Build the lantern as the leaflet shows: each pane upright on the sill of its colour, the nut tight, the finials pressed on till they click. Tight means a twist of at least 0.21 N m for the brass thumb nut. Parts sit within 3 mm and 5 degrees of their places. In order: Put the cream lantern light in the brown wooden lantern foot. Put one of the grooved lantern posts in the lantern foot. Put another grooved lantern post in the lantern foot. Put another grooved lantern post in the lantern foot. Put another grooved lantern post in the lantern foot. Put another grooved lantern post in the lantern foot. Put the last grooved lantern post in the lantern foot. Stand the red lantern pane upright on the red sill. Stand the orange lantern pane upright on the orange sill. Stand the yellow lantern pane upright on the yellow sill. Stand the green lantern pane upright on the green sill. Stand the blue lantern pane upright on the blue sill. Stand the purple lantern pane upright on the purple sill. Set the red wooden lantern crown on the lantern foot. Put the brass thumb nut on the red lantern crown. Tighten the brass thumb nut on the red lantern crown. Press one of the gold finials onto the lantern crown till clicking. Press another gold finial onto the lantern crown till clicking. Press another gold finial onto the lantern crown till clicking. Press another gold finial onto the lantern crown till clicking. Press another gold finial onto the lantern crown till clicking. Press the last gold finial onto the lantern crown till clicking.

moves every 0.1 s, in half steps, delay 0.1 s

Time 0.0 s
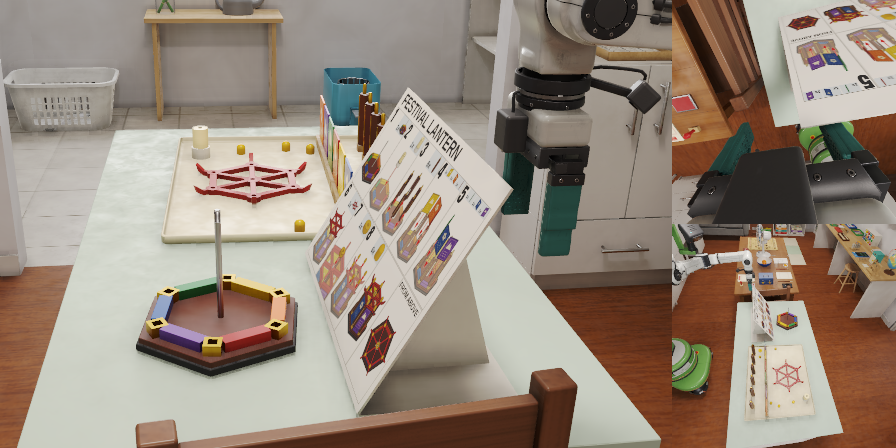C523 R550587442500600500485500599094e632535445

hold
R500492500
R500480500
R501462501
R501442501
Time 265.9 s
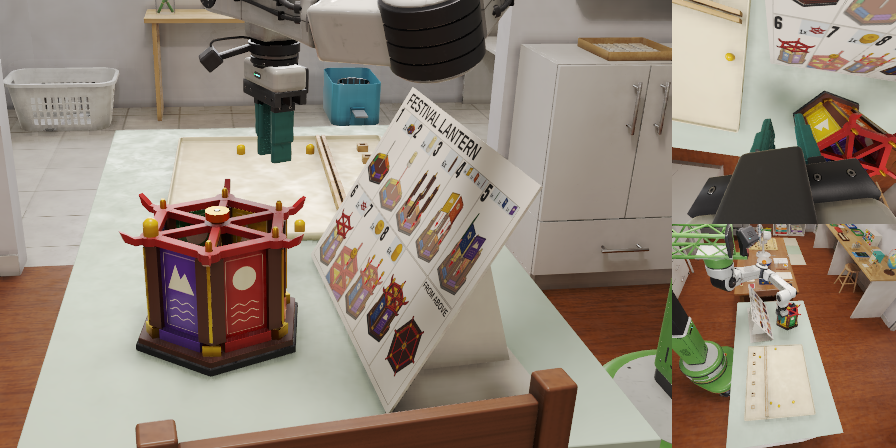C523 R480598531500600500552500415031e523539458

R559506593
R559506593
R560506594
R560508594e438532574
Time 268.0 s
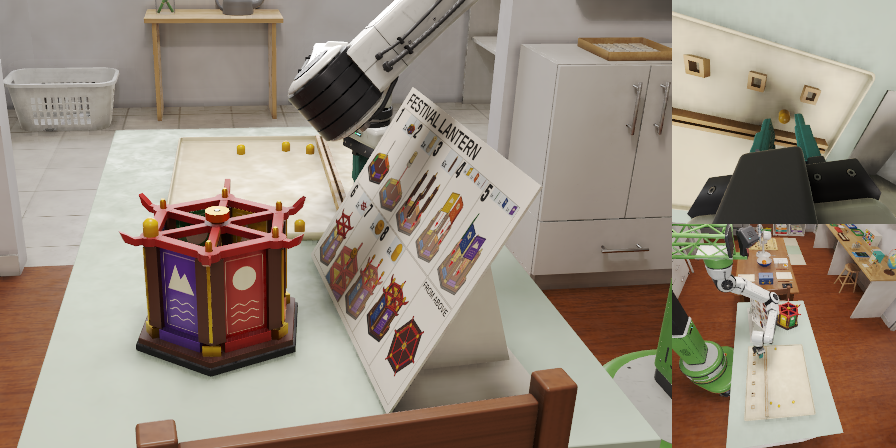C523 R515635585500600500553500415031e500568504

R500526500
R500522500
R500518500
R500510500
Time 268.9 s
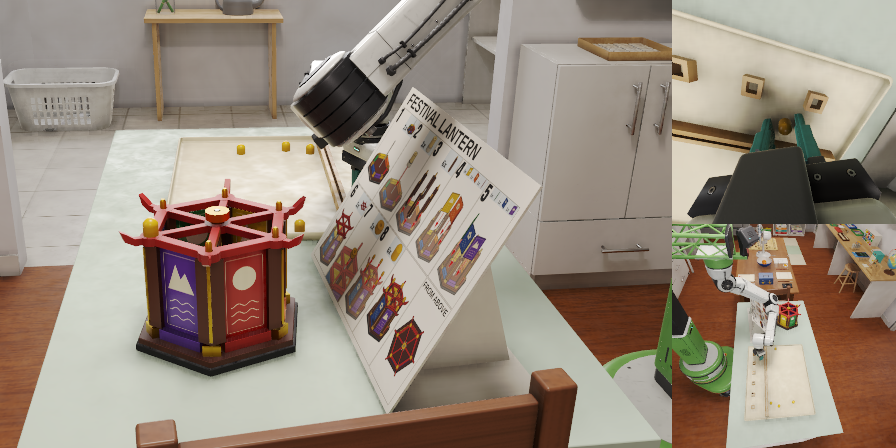C523 R515642585501600500553500415031e501570504

hold
hold
hold
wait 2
R500482500
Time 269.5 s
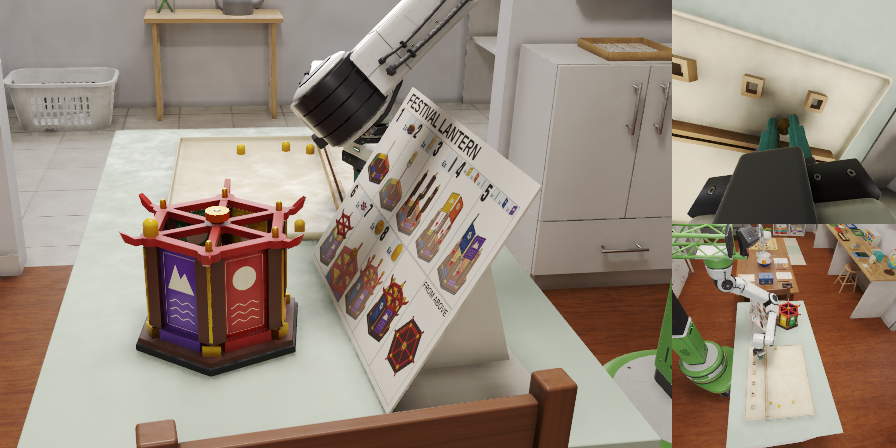C523 R515642585501600500553500415017e501570504

R496464496
R477446484
R453438470
R434442455
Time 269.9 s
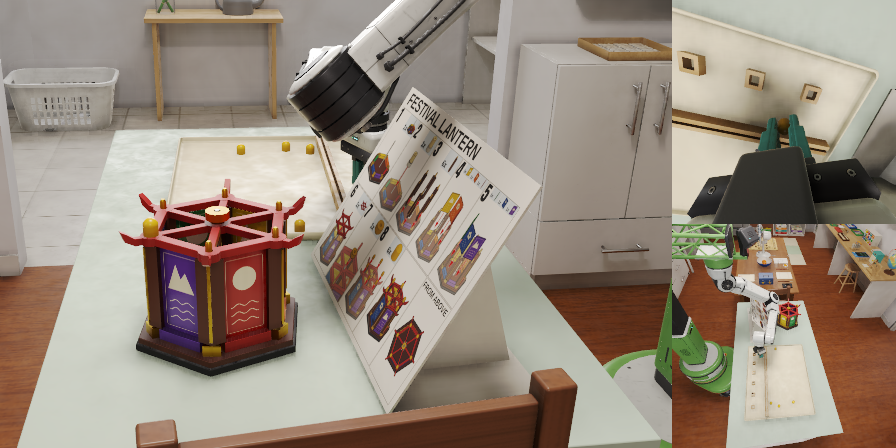C523 R512633583501600500553500415017e499565500

R426452443
R429456429
R438458418
R451458409
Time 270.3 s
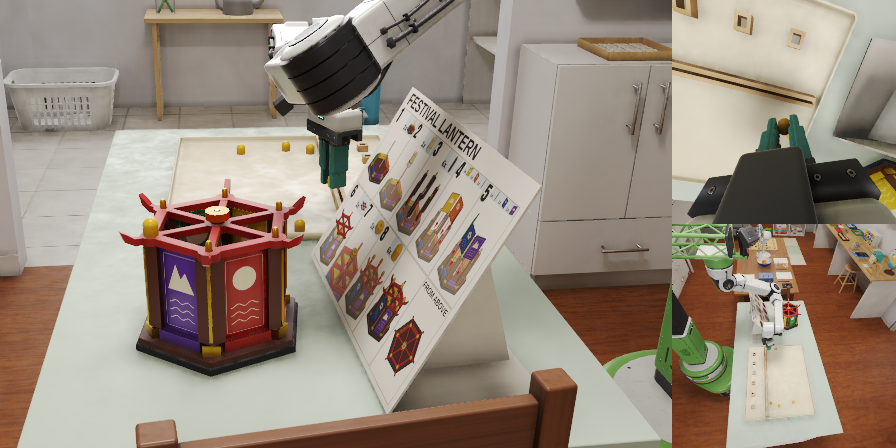C523 R499624572501600500553500415017e498556490

R464458405499502501500
R471456401
R477456399
R481458397
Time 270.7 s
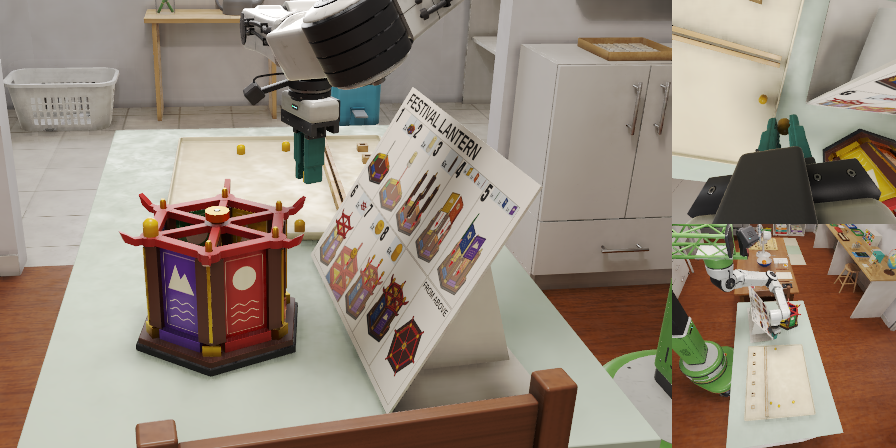C523 R489613549500600500552500415017e509540468

R486458399
R487458398
R489458396
R487460398
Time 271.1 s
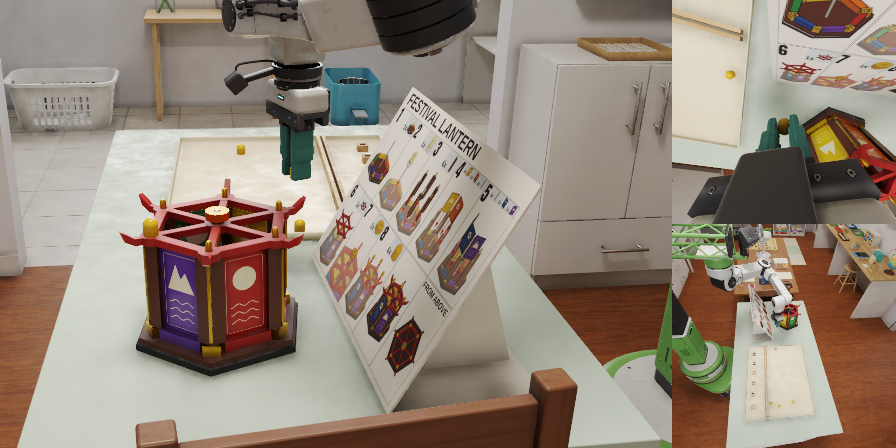C523 R486605530500600500552500415017e521531457

R487460398e584476461
R488466399e583494469
R491472408e573494476
R493486430500502500500e547490486
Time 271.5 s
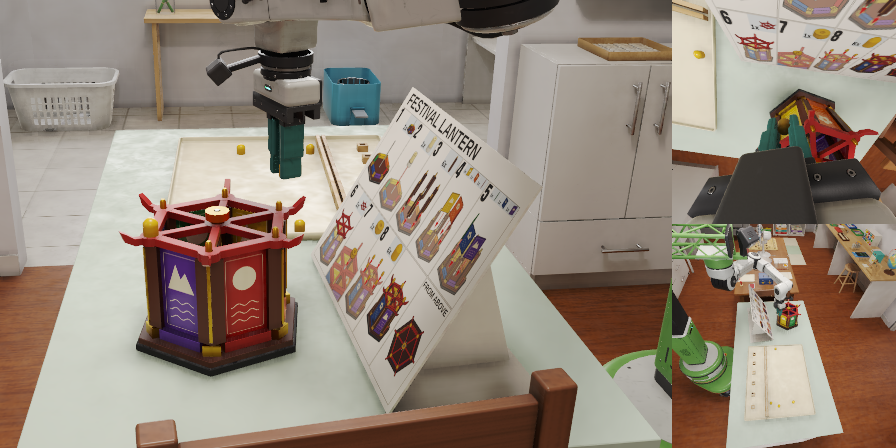C523 R484597508500600500552500415017e539525448

R495498456e526492493
R497502479
hold
hold
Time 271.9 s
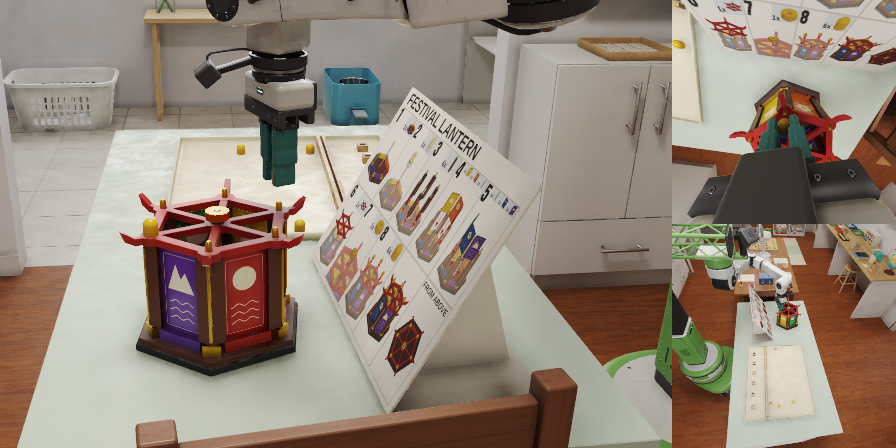C523 R482596497500600500551500414017e546523446

hold
hold
R500510500
R500522500
R501526501
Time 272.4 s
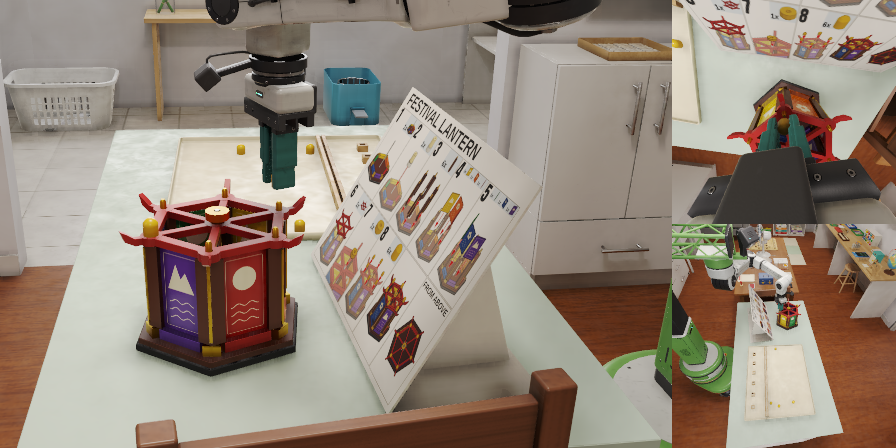C523 R482597497500600500551500414017e546524446

R503524500
R501520499
R500516500
R500514500
